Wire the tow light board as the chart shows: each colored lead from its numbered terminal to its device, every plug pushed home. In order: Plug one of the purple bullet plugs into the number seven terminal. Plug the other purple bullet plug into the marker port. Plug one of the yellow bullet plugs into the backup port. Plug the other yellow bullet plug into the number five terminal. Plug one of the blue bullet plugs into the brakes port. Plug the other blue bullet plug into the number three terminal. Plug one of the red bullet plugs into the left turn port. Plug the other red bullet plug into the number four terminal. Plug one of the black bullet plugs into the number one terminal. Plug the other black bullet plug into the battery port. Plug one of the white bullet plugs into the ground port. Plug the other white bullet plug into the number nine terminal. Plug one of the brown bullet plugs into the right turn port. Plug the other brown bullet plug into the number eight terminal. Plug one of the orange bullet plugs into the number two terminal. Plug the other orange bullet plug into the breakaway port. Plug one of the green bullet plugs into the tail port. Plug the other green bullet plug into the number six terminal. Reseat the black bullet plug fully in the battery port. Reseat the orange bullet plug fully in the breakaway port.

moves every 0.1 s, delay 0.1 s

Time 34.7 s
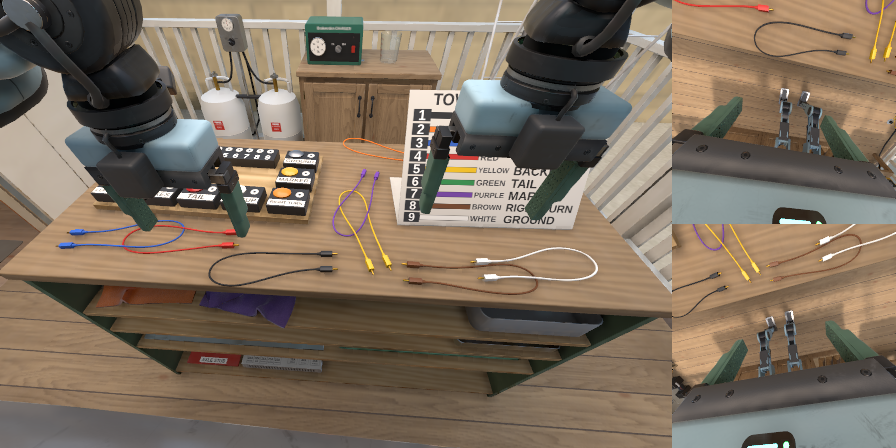C547 R542553305500600500600500493110e611509274 L457562304501600499600499493110e384518282 E505547

hold
B504499500
B516495501
B531490502
B544486502
B552484502
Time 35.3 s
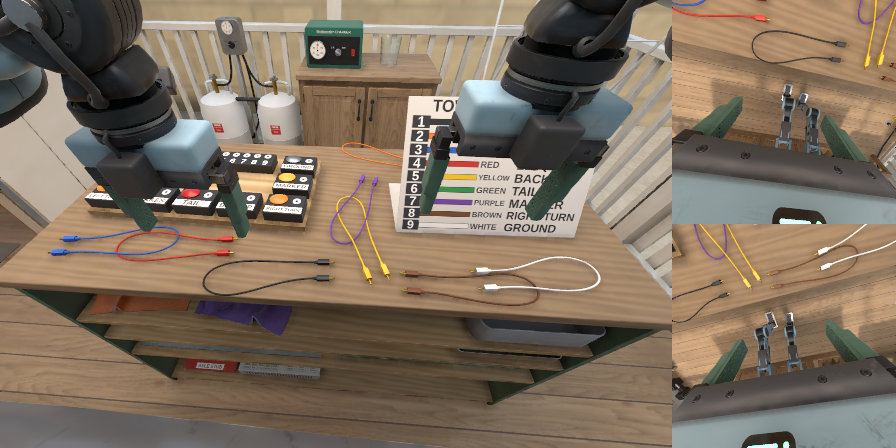C547 R542552305501600501600499493110e610509273 L457561305501600500600499493110e383518281 E505547

B554483502
B550484502
B541487502
B528492502
B512497501
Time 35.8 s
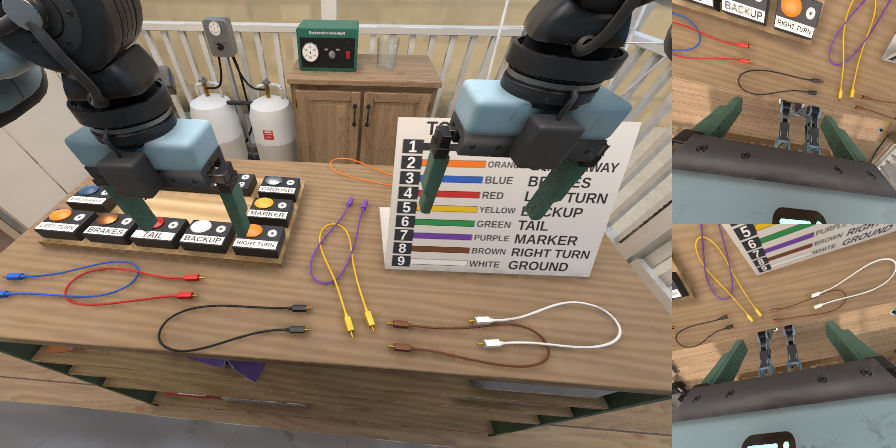C547 R542553305500600500600500493110e610509271 L457562304500600499600500493110e383518280 E505547

hold
hold
hold
hold
hold
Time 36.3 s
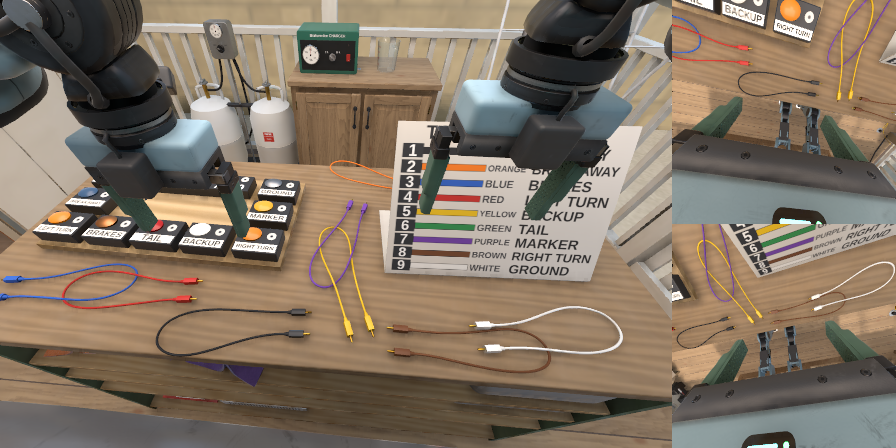C547 R542553305500600501600500493110e611509274 L457562304501600499600499493110e384518283 E505547

hold
hold
hold
hold
R514502500501500505460 L506502509502490499460
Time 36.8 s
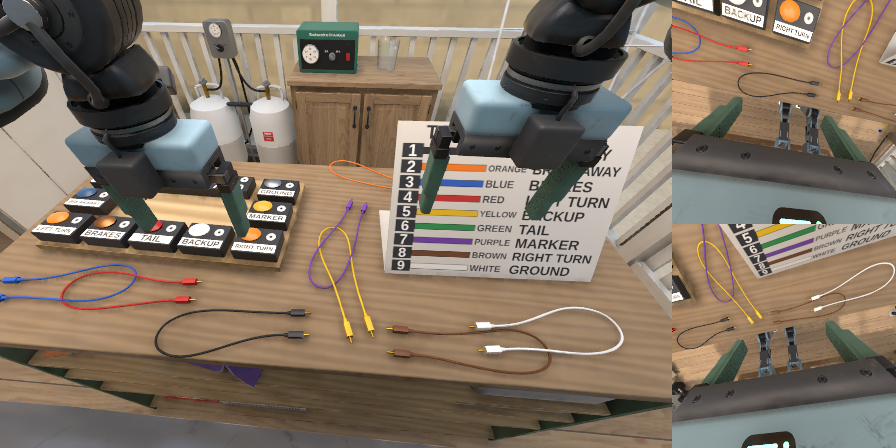C547 R542553305500600500600500493110e611509274 L457562304501600499600499493110e384518282 E505547

R529504500503500510460 L513504518505480498460
R545506500504500515460 L521506526507471496460
R554507500504500518460e553533449 L524507531508464494460
R556506499504500519460e548534442 L525508534509462492460
R555506499505500519467e538533441 L524508534509462491460e518496511
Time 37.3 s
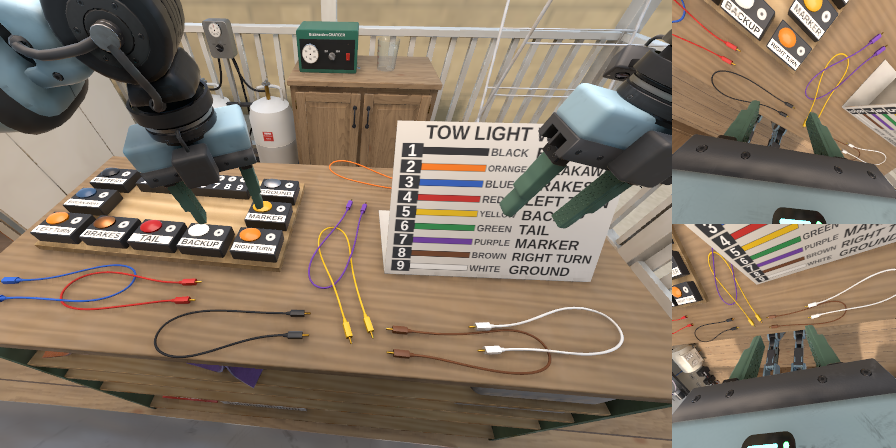C547 R562555305477597506597523494051e630520259 L465565316505599511591491539058e388518286 E505547

R556506500505500519500e530532442 L524507534508462489500e518498511
R555504500505500519500e521526447 L525506534507462488500e518499511
R545504500504500516500 L525508534507463486500e518502511
R532503500503500512500 L524508535507463485500
R516502500502500506500 L523507535506463484500
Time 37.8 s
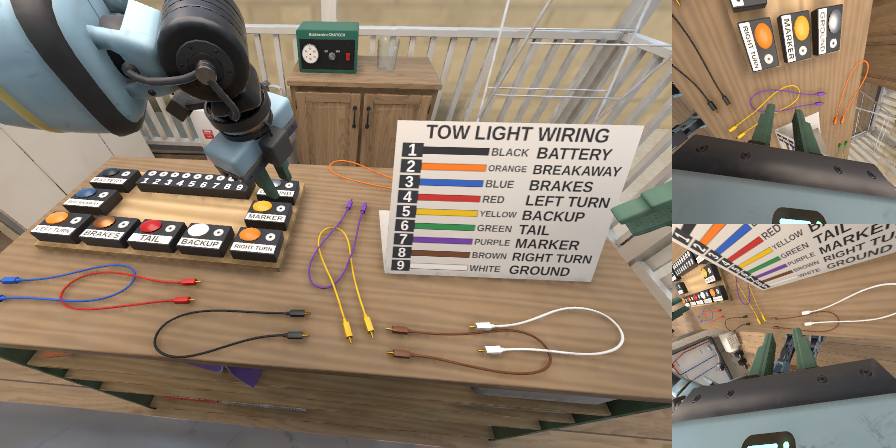C547 R589558305447584513584554497026e644535231 L478568335511595530542469585026e398516293 E505547

R505500500 L524506535505464482500
L525507534505465480500
L524507533505466480500
L525508534504466479500
R500500500 L525511534504466477500
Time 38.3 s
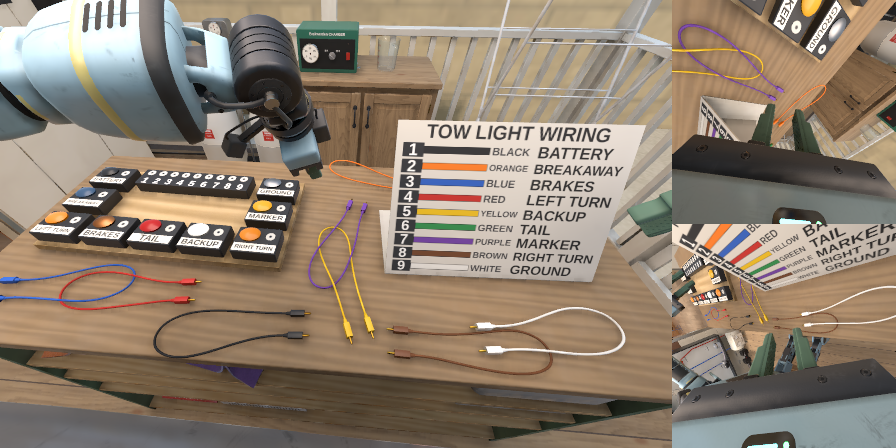C547 R591558304444582514582557498026e645537227 L491572353516587547470459586026e409521299 E505547

L525516534504467475500e521520510
L524522534503469475500e521523509
L523533533502471474500
L522544531502473475500
L517552525502479480500
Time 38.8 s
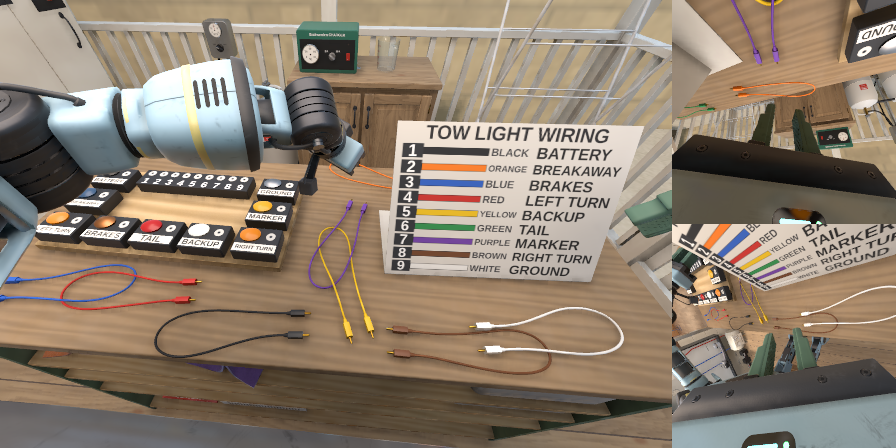C547 R591559305444582514583556498026e645537228 L504586371521576561415484549026e421534305 E505547

L512557517502486485500
L506550509501492491500
L502537504e507521499
L500520501
hold
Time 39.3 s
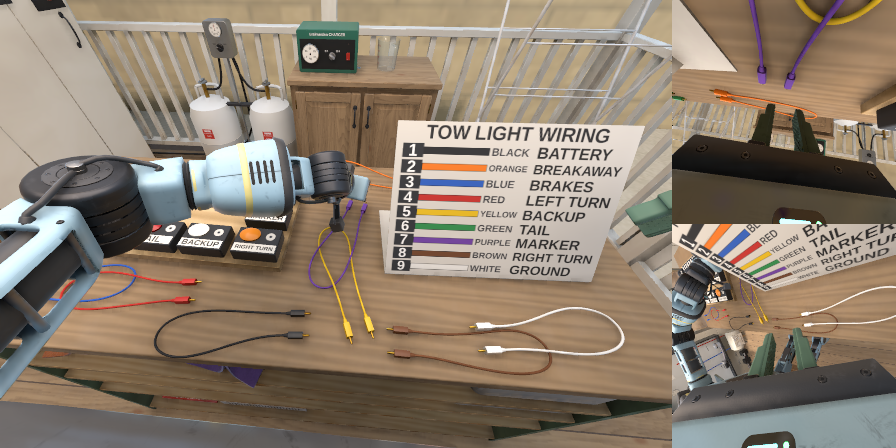C547 R591558304444582514583556498026e645536228 L508610378523571567405500532026e429553306 E505547

hold
hold
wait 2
L498509498500499500500
L497517497
L498520497500499500500
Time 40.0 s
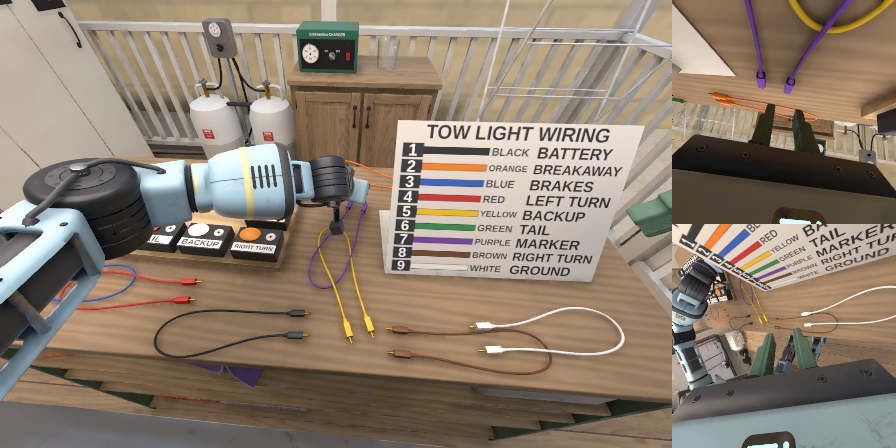C547 R591558304444582514582557498026e645537228 L508611377522571567405500532026e429554306 E505547

L500517500
L501514500
L500509500
L499504500
hold
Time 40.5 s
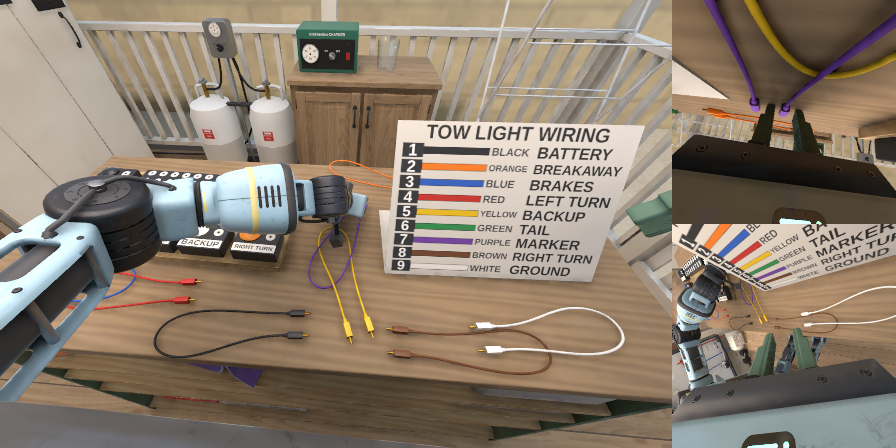C547 R591558304444582514582557498026e645537228 L508619376522571567405500531026e430559305 E505547

hold
L500501500500500500474
hold
hold
hold
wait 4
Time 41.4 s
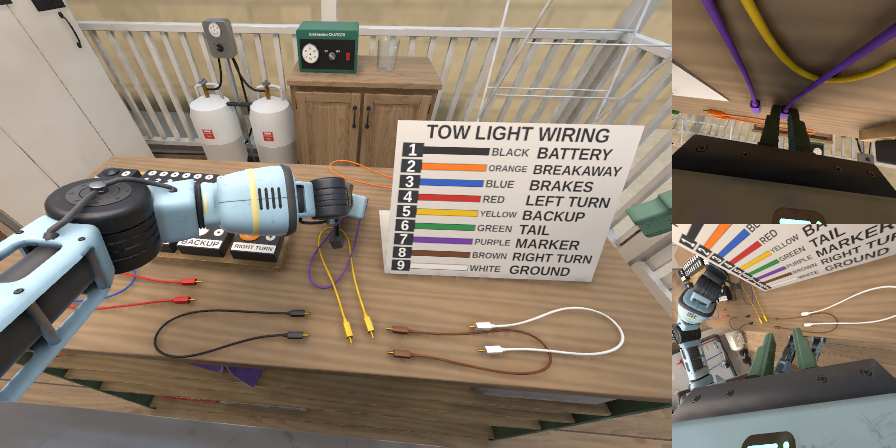C547 R591558304444582514582557498026e645537228 L508620376522571567405500531011e430559305 E505547

hold
hold
L499497501
L499492501
L500483500
L500476499e496484502
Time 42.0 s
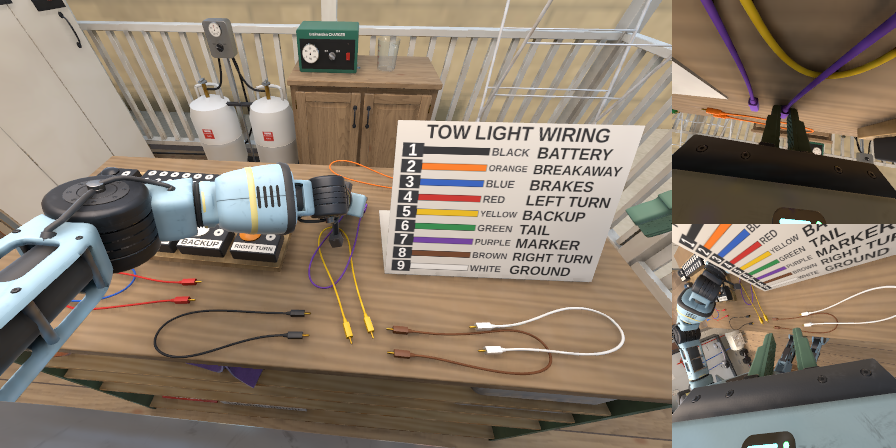C547 R591558304444582514582557498026e645537228 L508618376522571567405500531011e430559305 E505547

L499465500499499498500e494479502
L496457500498497496500e490477502
L488450502497493492500e482477500
L479448503494489486500e475480498
L470451505491483479500e468485494
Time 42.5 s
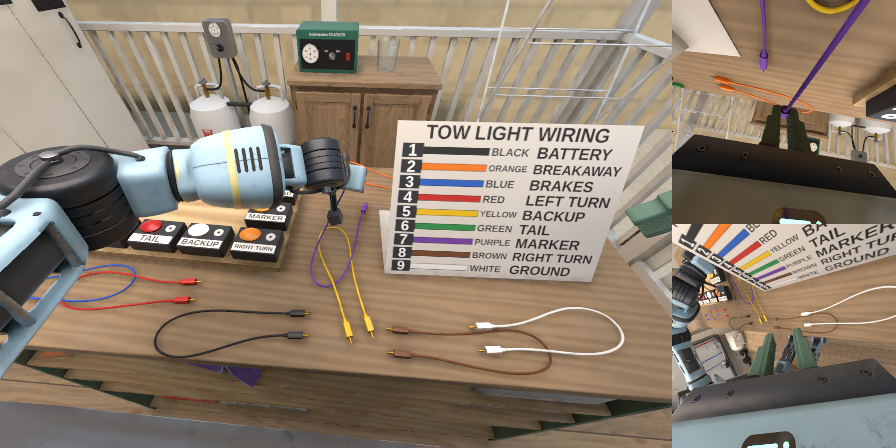C547 R591559304444582514582557498026e645537228 L505599377523571567404507526011e425548305 E505547

L463462506488479475500e465493492
L460472507487478473500e465500490
L460481507486478473500e467504489
L460486508486477473500
L460492508485476474500
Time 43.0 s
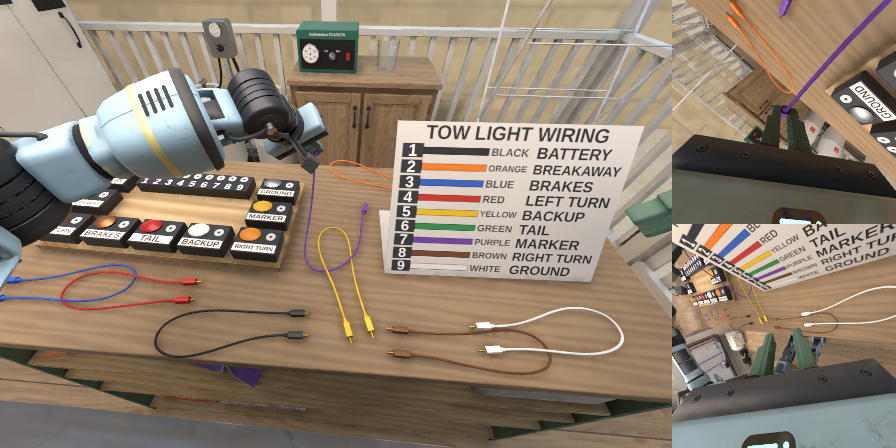C547 R591558305444582514582557498026e645537228 L486580380531572562415550485011e407545301 E505547

L460494508484477475500
L459496507484477475500
L460499507483477476500
L460500507483477476500
L460502508482477476500
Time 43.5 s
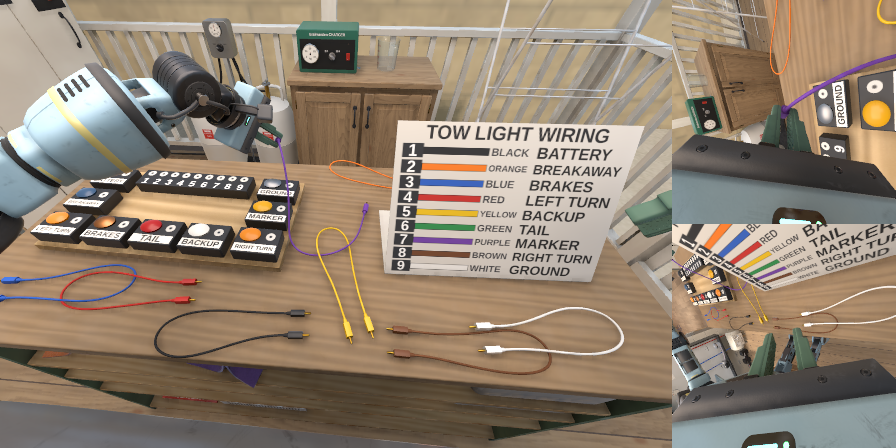C547 R591558305444582514582557498026e645537228 L464577384539573556462568438011e394550295 E505547

L459504508481477477500
L459505508480477478500
L460508507480477478500e491502493
L460512507480477478500
L460517507479477479500
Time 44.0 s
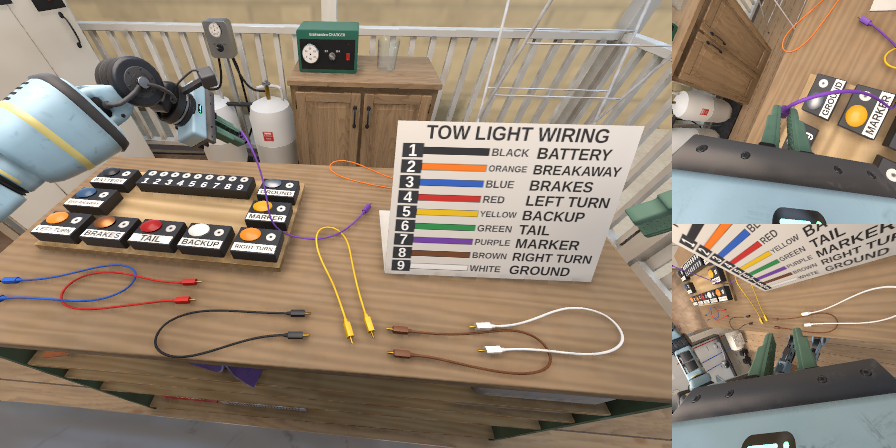C547 R591558305444582514582557498026e645537228 L442580387548573550522545413011e388553290 E505547

L462527507479478481500
L466535507481480483500
L477537505487487489500
L489531503494494495500
L497518501
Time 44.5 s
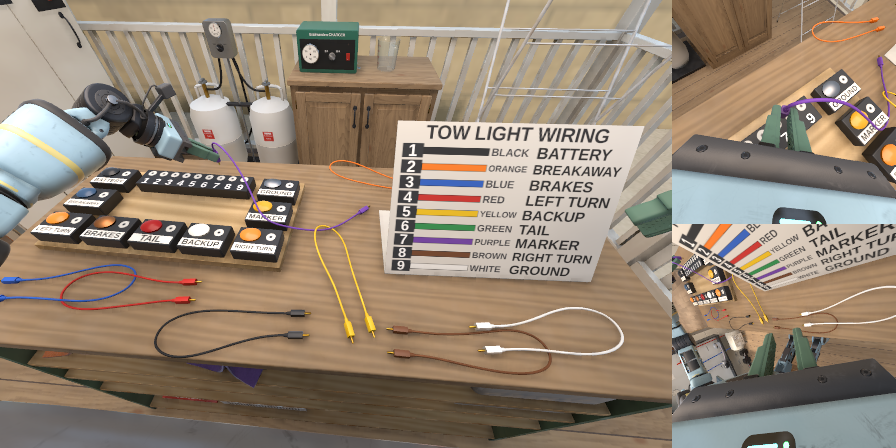C547 R591559305444582514582556498026e645537228 L424594390554572544561502421011e389558290 E505547

L500506500500499500500
hold
hold
L498504499
L497508498
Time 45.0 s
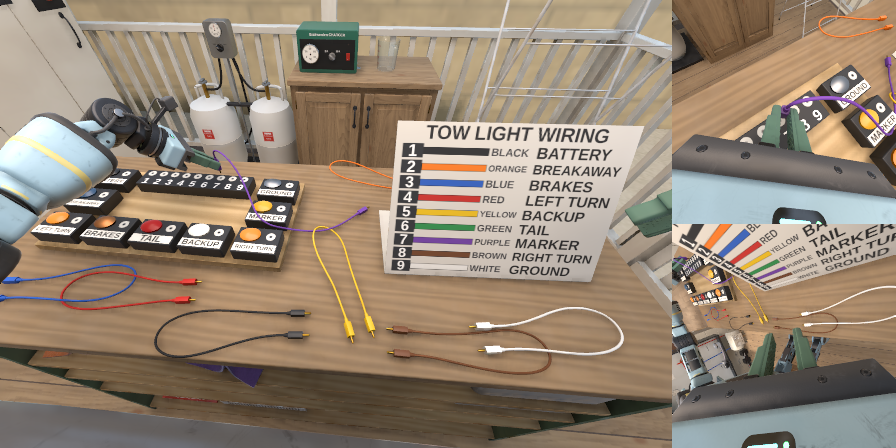C547 R591559305444582514582557498026e645537228 L423599391554572544563500422011e390560290 E505547

L497508499
L499506500
L500505500499500500500
L501505500
L500504500
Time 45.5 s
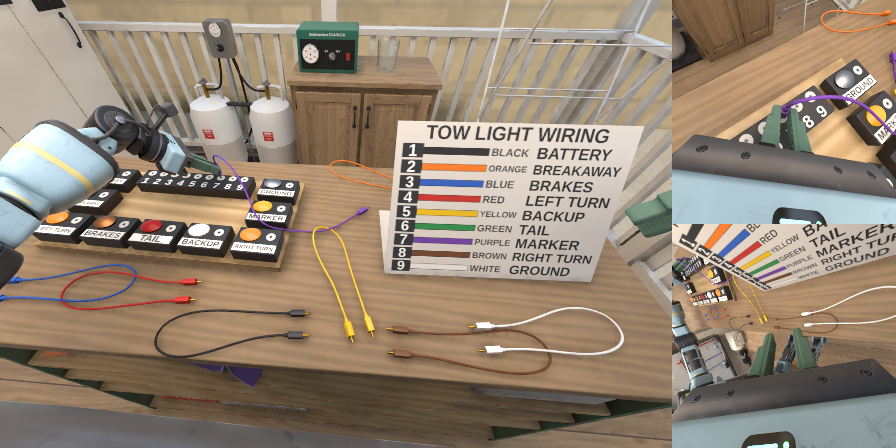C547 R591559305444582514582557498026e645537228 L422603390554572544563500422011e390561289 E505547

L500504500
hold
hold
L499505500
L499506500
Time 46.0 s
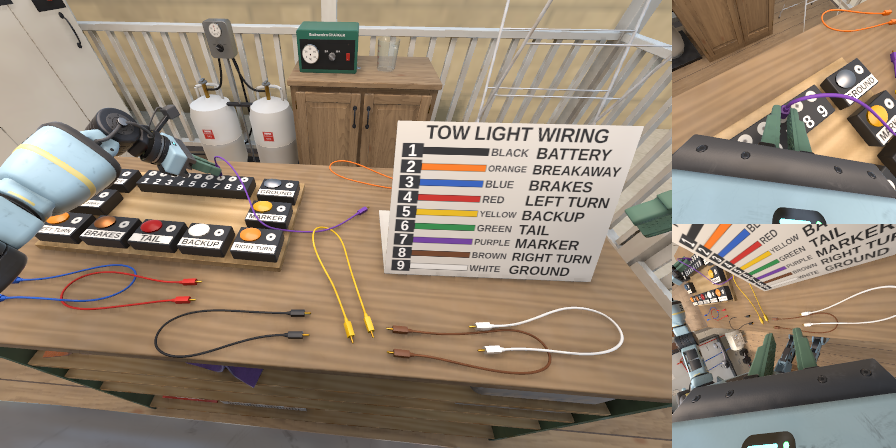C547 R591559305444582514582557498026e645537228 L422603390554572544563500422011e390562290 E505547

L499506500
hold
hold
L499508500
L499510500
L500511500
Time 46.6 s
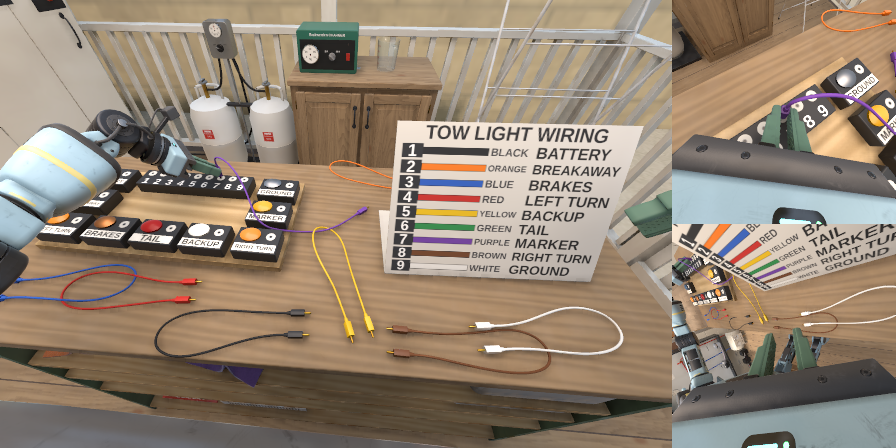C547 R591559305444582514582557498026e645537228 L422604390555571544563500422011e390562290 E505547

L500513500499500501500
L500515500
L499517500
hold
hold
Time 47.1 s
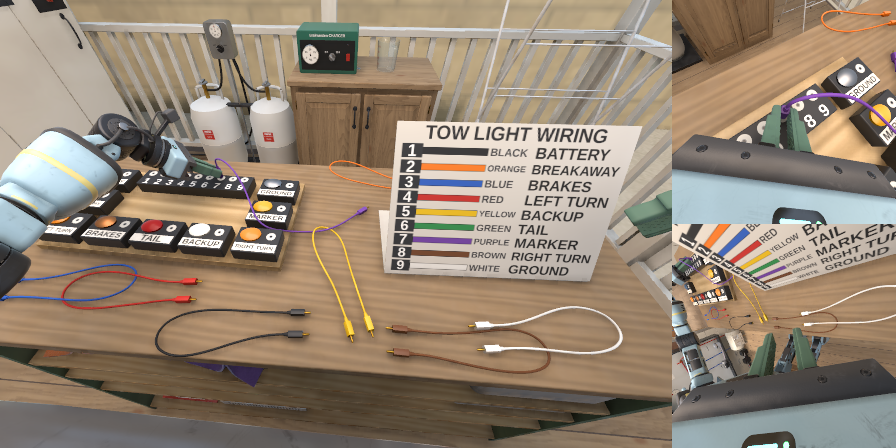C547 R591559305444582514582557498026e645537228 L422605391556570545563500422011e390563290 E505547

L500514500
hold
L500511500
L500506500
L500501500
L500499500
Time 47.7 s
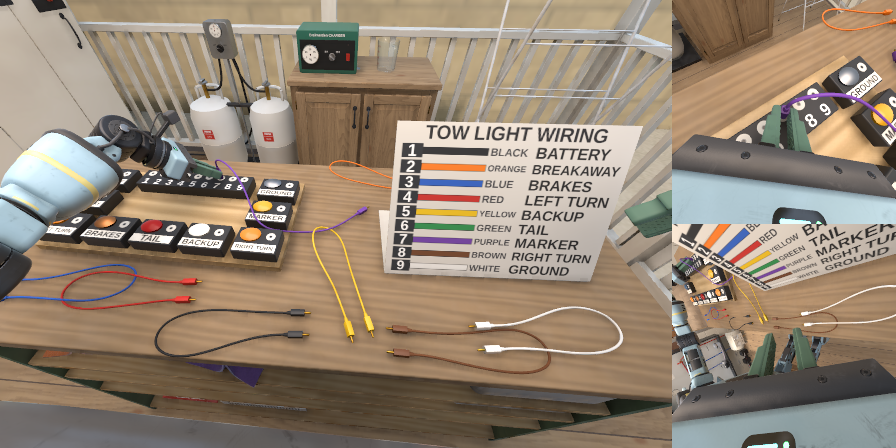C547 R591559305444582514582557498026e645537228 L422606390555571544563500422011e390563290 E505547

hold
hold
hold
L500499500500500500510
hold
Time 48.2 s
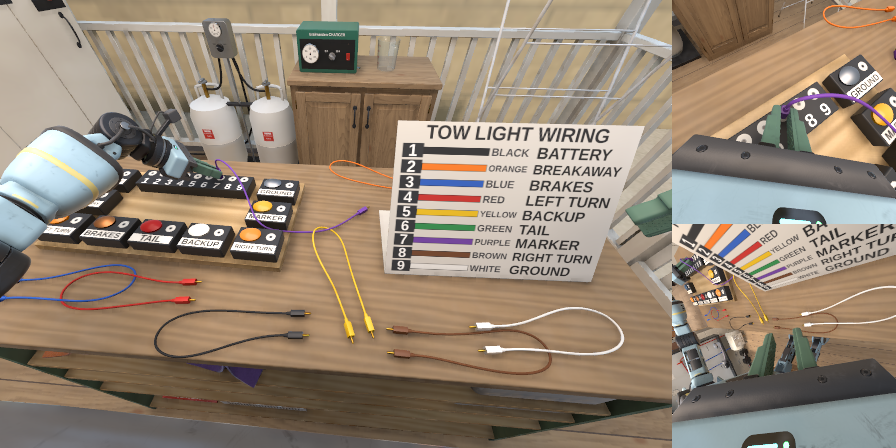C547 R591558305444582514582557498026e645537228 L422606390554572543563500422011e391562289 E505547

hold
hold
L498499499
L493488494
L488473490
L490455490501502501500
